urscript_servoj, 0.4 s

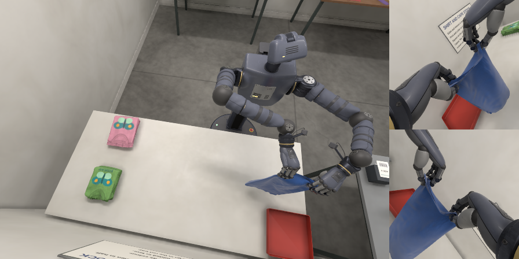R joints 123 9 -105 90 61 -62 70, 613 86 459, 45 -4 -89, 83 38 40, 0, tips 16 44 123, 21 58 125, 4 57 125, -13 53 122, -27 55 110. L joints 95 56 -75 87 104 -52 -8, 640 220 431, 23 -28 -93, -73 59 -35, 0, tips 16 -43 122, 21 -57 125, 4 -58 124, -12 -55 122, -28 -56 109. Torso joints 730. Base. Camera 843 -304 1298, -41 -7 -91, -17 99 1
servoj([2.1481, 0.1501, -1.8261, 1.5778, 1.0578, -1.0743, 1.2275]) # right
rq_move(255) # right
set_thumb([0.016, 0.044, 0.123]) # right
set_index([0.021, 0.058, 0.125]) # right
set_middle([0.004, 0.057, 0.125]) # right
set_ring([-0.013, 0.053, 0.122]) # right
set_little([-0.027, 0.055, 0.110]) # right
servoj([1.6534, 0.9722, -1.3073, 1.5221, 1.8083, -0.9120, -0.1430]) # left
rq_move(255) # left
set_thumb([0.016, -0.043, 0.122]) # left
set_index([0.021, -0.057, 0.125]) # left
set_middle([0.004, -0.058, 0.124]) # left
set_ring([-0.012, -0.055, 0.122]) # left
set_little([-0.028, -0.056, 0.109]) # left
set_torso([0.730])
set_base([0.000, 0.000, 0.0000])

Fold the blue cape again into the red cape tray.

servoj([2.1370, 0.1078, -1.8203, 1.5391, 1.0558, -1.0798, 1.2296]) # right
set_thumb([0.017, 0.052, 0.119]) # right
set_index([0.021, 0.050, 0.122]) # right
set_middle([0.004, 0.055, 0.124]) # right
set_ring([-0.013, 0.054, 0.122]) # right
servoj([1.7156, 1.0238, -1.3440, 1.6027, 1.6980, -0.8636, -0.1832]) # left
set_thumb([0.016, -0.048, 0.120]) # left
set_index([0.021, -0.052, 0.123]) # left
